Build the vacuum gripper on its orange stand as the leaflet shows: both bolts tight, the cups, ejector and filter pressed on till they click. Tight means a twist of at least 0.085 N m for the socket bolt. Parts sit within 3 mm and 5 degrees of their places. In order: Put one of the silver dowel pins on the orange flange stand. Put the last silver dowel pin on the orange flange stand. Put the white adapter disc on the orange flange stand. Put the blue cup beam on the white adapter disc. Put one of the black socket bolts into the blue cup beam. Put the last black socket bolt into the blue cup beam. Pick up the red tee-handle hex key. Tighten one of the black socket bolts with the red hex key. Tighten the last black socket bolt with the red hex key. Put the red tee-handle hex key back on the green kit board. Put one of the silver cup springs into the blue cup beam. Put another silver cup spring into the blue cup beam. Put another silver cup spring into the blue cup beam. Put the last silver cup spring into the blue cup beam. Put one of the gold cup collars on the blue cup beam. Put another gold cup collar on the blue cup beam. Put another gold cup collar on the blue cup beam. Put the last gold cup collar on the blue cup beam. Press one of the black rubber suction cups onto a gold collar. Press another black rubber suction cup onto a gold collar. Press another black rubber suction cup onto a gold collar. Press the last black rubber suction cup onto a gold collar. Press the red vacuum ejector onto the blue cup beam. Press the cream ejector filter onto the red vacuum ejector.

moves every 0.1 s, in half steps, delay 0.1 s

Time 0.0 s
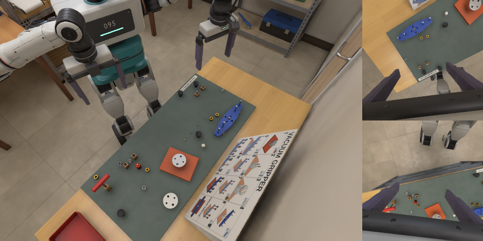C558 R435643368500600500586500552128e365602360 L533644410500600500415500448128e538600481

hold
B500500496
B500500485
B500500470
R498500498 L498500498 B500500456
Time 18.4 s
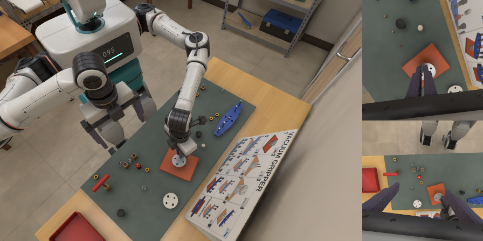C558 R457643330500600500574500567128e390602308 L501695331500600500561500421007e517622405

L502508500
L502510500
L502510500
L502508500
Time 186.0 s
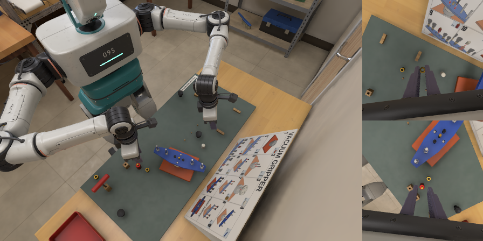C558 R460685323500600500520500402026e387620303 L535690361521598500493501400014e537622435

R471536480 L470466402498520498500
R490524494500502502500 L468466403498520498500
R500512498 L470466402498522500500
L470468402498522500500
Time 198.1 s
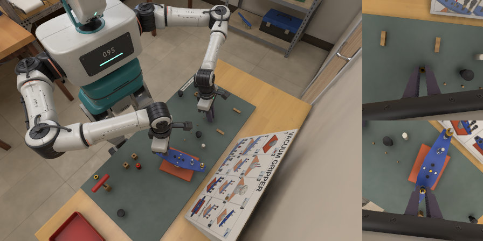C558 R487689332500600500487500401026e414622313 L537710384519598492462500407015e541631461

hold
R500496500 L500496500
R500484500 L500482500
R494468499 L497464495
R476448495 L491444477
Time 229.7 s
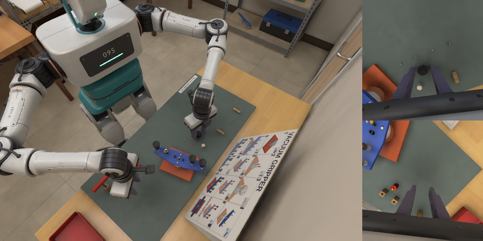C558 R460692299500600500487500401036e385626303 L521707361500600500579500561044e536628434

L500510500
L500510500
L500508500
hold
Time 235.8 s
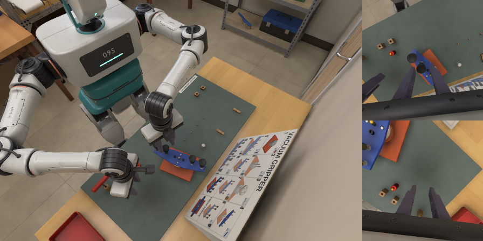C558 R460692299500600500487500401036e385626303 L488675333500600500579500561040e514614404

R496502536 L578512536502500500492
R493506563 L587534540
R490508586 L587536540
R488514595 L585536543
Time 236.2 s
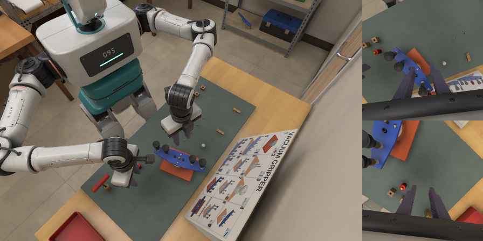C558 R459693309500600499487500401036e384626303 L505678341500600500579500561038e522614412

R490522584 L585538541
R493530551 L585538541
R498530517 L585538541
R500520502 L582536537
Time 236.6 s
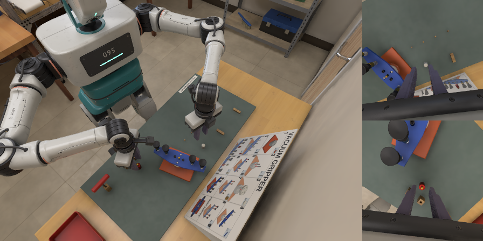C558 R457698323500600499487499401036e385628303 L524686350500600500579500561032e531619423

L573532535
L555522527
L534514517
L516508507
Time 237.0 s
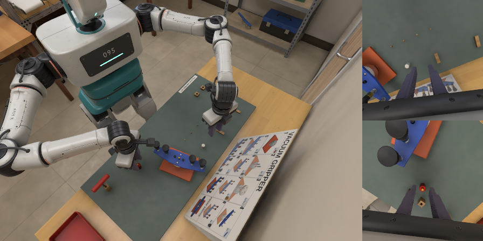C558 R457700323500600500487500401036e385630303 L538692357500600500580500561032e535623431

hold
hold
hold
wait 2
R498504500
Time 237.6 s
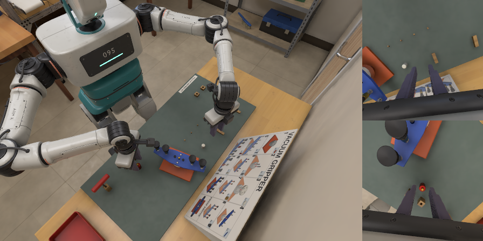C558 R457700323500600500487500401036e385630303 L539693357500600500579500561032e535623432

R498508500
R498510500
R498510500
R500510500
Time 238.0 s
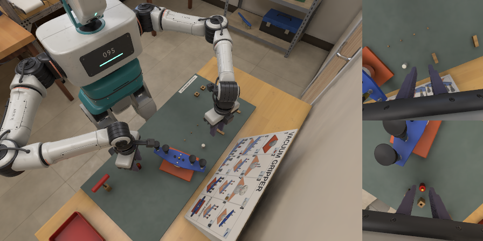C558 R457702323500600500487500401036e384630303 L539692357500600500579500561032e535623432

R500510502
R500510502
R500510500
R500510500
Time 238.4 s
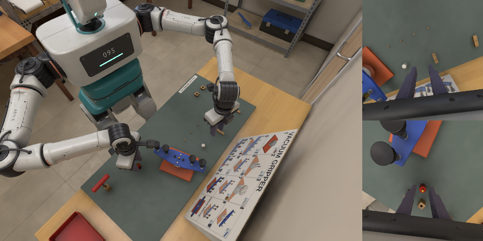C558 R457704323500600500487500401036e384631303 L539692357500600500579500561032e535623432

R500510500
R500510500
R500510500
R500510500
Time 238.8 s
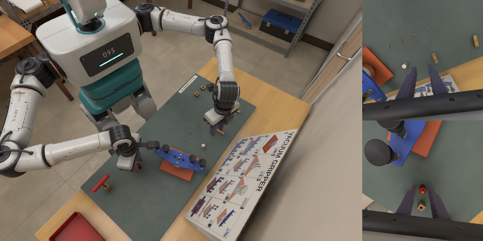C558 R457706323500600500487500401036e385632303 L539692357500600500579500561032e535623432

R500510500
R500510500
R500508500
hold
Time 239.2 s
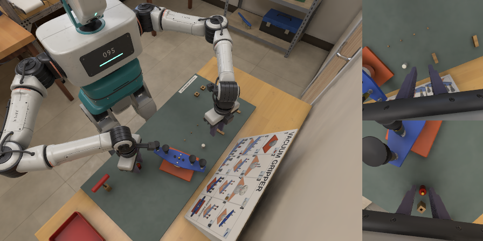C558 R457708323500600500487500401036e385633303 L539692357500600500579500561032e535623432

hold
R500500500500500500464
hold
hold
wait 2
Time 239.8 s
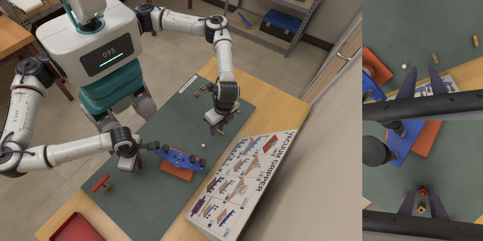C558 R457708323500600500487500401021e385634303 L539692357500600500579500561032e535623432

hold
hold
R500490500
R500476500
R500450500
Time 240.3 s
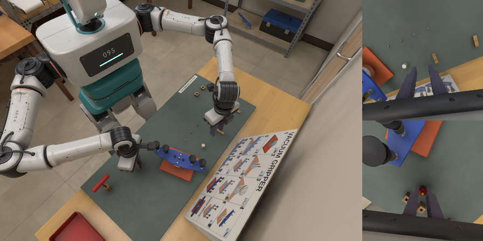C558 R457708323500600500487500401019e385633303 L539692357500600500579500561032e535623432

R500422500e500458500 Le500498500
R504402499
R510398500500500502500
R533412503
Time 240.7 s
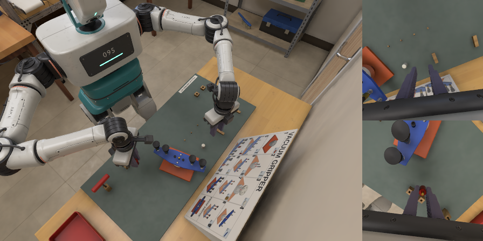C558 R457692323501600500487500401019e384626303 L539692357500600500579500561032e535623432

R565434506
R588452509
R598462509
R600466507
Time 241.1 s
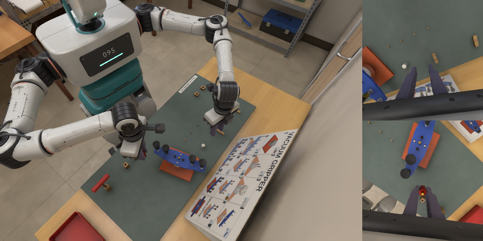C558 R469677325499600501487500401019e398618306 L539692357500600500579500561032e535623432

R600468509
R596482507
R592504506
R566538504
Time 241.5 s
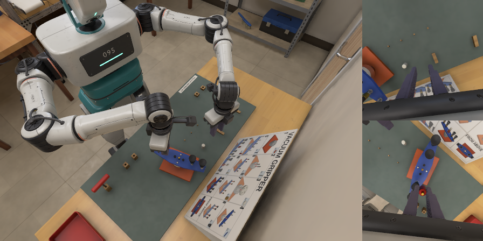C558 R491670327499600501487501401019e418615317 L539692357500600500579500561032e535623432

R531574499
R507580496
R500560498
R500532500
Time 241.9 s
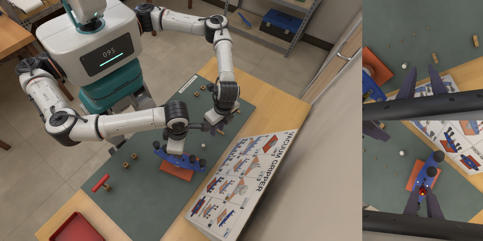C558 R499682327499600500487500401019e425621321 L539692357500600500579500561032e535623432

hold
hold
hold
R502502500
R502506498
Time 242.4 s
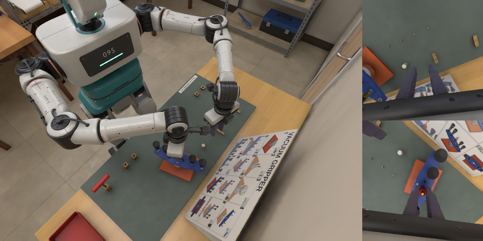C558 R499687327500600500487500401019e425623321 L539692357500600500579500561032e535623432

R502510498
R502510500
R500510502
R500510500
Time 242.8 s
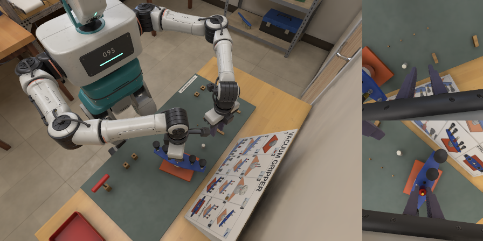C558 R500688327500600500487500401019e425624321 L539692357500600500579500561032e535623432

R500512500
R500512500
R500510500
R500510498
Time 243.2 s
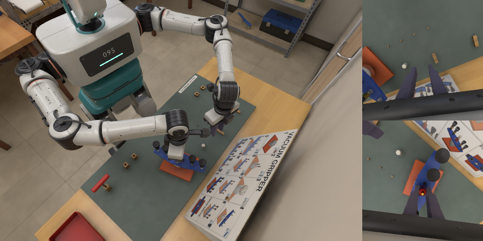C558 R500691327500600500487500401019e425625321 L539692357500600500579500561032e535623432

hold
R502508500
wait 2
R502500500
hold
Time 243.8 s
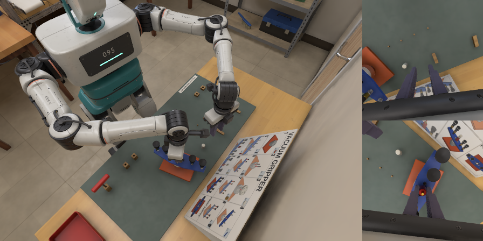C558 R500691327500600500487500401019e425625321 L539692357500600500579500561032e535623432

hold
hold
R500500500
L500500500
hold
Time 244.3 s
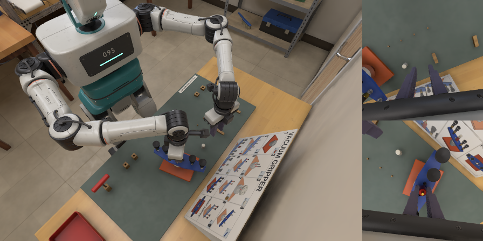C558 R500691327500600500487500401019e425625321 L539692357500600500579500561032e535623432

hold
R500500500500500500514
R500500500500500500513
hold
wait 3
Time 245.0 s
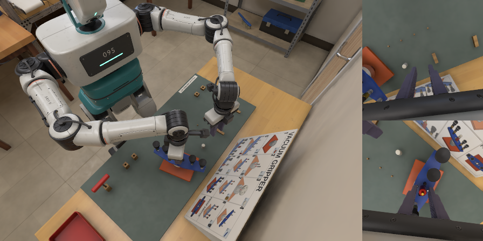C558 R500691327500600500487500401032e425625320 L539692357500600500579500561032e535623432

hold
R500492500
R502482500
R500456498 L495502495
R493430497 L485506489
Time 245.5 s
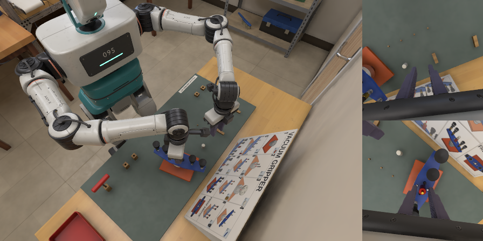C558 R500688327500600500487500401032e425624321 L539692357500600500579500561032e535623432

R469430488500498500500 L471514478
R438450477500494500500 L455520465
R417474469500492500500 L450530458
R408488465502492500528 L454540461
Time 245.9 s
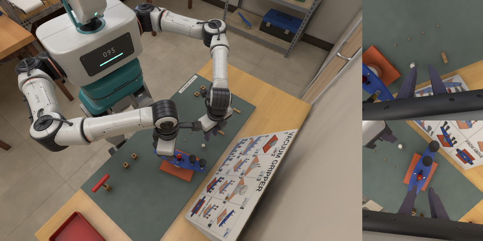C558 R491675323500600499489499401032e419618316 L531696351500600501579500561032e533624427

R404494466502494502500 L472540477498498500500
R404498466500494502500 L488530492
R404498466500492502500 L498518498
R404496466500492502500
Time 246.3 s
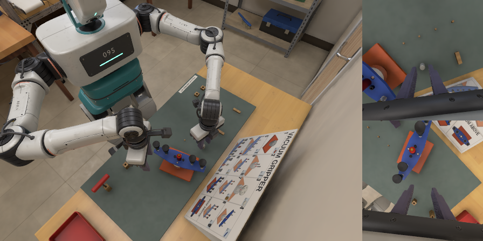C558 R470674316501600499495499400059e399618307 L526703347500600500579500561032e531628422

R404496466500492502500
R404498466500492502500
R407498467502492502500
R413498468502494502500 L500500500
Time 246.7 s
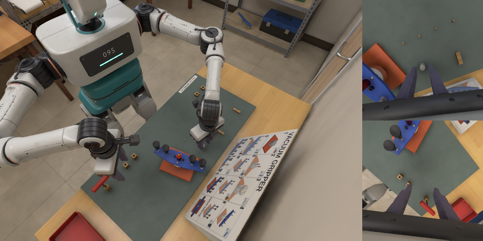C558 R449673308501600499501499400060e378620303 L526704347500600500579500561032e531629422

R431498474500496502500
R453498482500496502500
R475498491
hold
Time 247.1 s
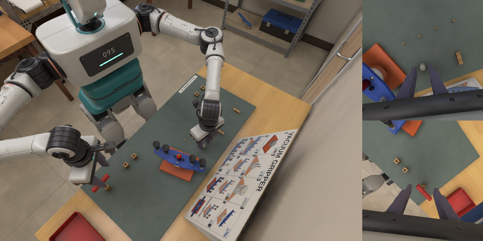C558 R436672303501600500504500400060e363621303 L526704347500600500579500561032e531629422

hold
hold
hold
hold
L498504500
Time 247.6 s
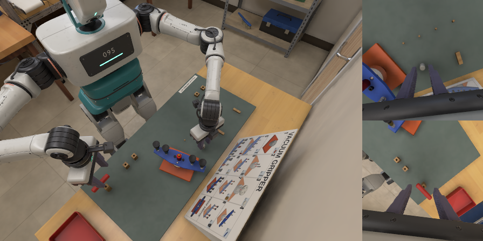C558 R436672303500600500504500400060e362621304 L526704347500600500579500561032e531629422

L498508502
L498510502
L500510502
L500510500
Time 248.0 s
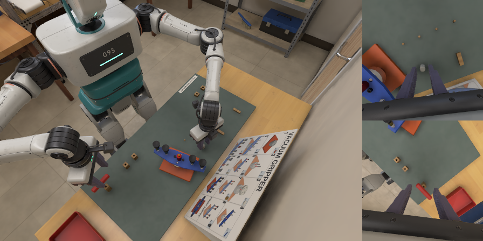C558 R436672303500600500504500400060e362621304 L526705347500600500579500561032e531629422

L500510500
L500510500
L500510500
L500508500
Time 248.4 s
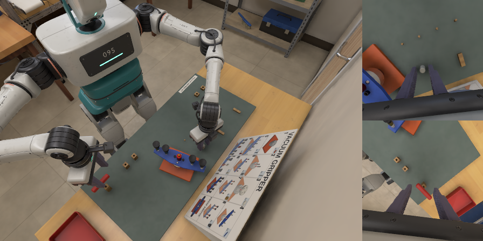C558 R436672303500600500504500400060e362621304 L526708347500600500579500561032e531630422

L500508500
L500510500
L500508500
hold
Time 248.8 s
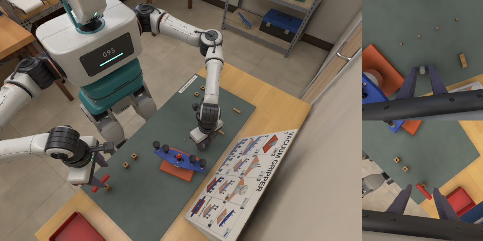C558 R436672303500600500504500400060e362621304 L526710347500600500579500561032e531631422

hold
L500500500500500500468
hold
hold
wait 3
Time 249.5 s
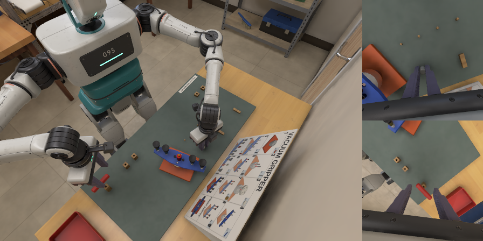C558 R436672303500600500504500400060e362621304 L526710347500600500579500561015e531632422

hold
L498490500
L498474498
L490450492
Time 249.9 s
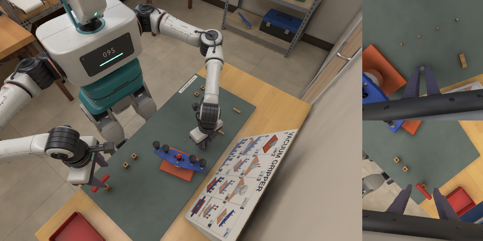C558 R436672303500600500504500400060e362621304 L526708347500600500579500561015e531631422

L478428482
L458422468
L443430455
L435438449
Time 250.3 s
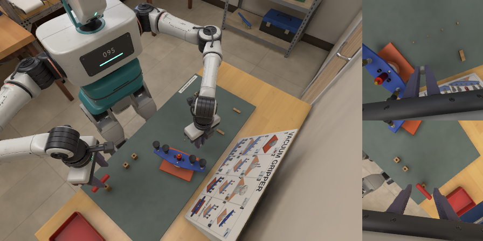C558 R436672303500600500504500400060e362621304 L519694342500600500579500561015e528625418

L433440447
L435442447
L437446448
L453474463
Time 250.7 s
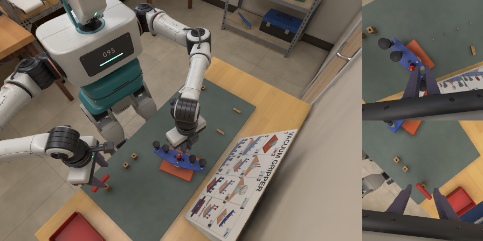C558 R436672303500600500504500400060e362621304 L505680331500600500579500561015e517619406

L478508482
R500500500 L495520495
L500512498
hold
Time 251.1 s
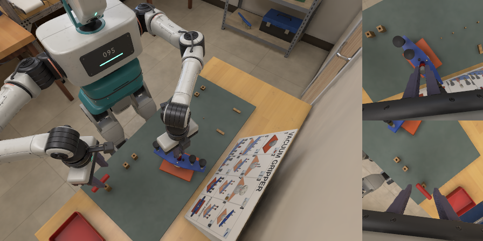C558 R436672303500600500504500400060e362621304 L500681327500600500579500561015e512618401

L500500500
hold
L500502502
L500506502
L500510500
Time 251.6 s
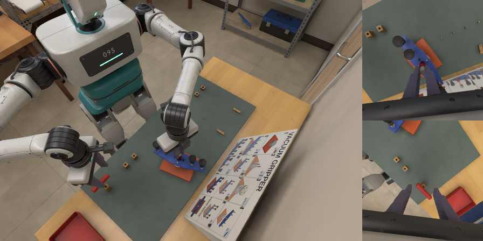C558 R435672303500600500504500400060e362621304 L500681327500600500579500561015e512618401

L500510500
L498510500
L500510500
L500510500
